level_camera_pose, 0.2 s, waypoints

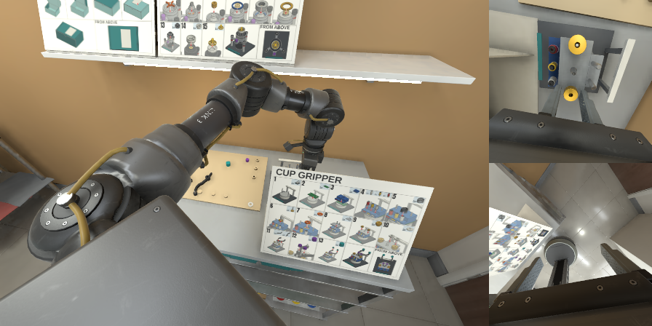R 538 262 66, 0 100 0, 72 0 -69, 110. L 234 524 484, 0 100 0, 27 0 96, 34. Base. Head 44 44. Camera 638, 0 70 72, 100 0 0
R635566266500600500572500431110 L558631371500600500527500596034 B500500500 E500500

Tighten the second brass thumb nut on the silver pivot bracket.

R635566267 L558631371500600500477500597034
